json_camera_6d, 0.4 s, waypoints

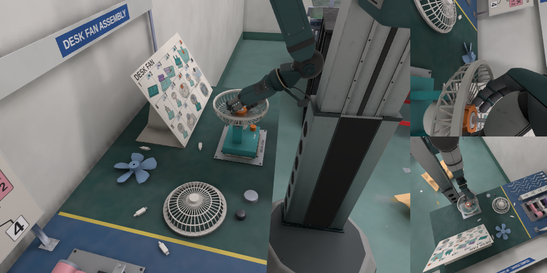R 114 -89 824, -26 31 92, -92 21 -33, 43, tips 15 18 124, 21 76 125, 4 76 125. Base. Camera 608, -4 -78 -63
{"arm": {"position": [0.114, -0.089, 0.824], "rotation": [0.291, 0.929, -0.227, -0.920, 0.207, -0.331], "gripper": 0.043, "thumb": [0.015, 0.018, 0.124], "index": [0.021, 0.076, 0.125], "middle": [0.004, 0.076, 0.125]}, "base": [0.000, 0.000, 0.000]}

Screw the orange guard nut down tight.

{"arm": {"position": [0.114, -0.089, 0.825], "rotation": [0.216, 0.899, -0.381, -0.962, 0.130, -0.239], "gripper": 0.021, "thumb": [0.016, 0.030, 0.123], "index": [0.021, 0.068, 0.124], "middle": [0.004, 0.073, 0.124]}, "base": [0.000, 0.000, 0.000]}
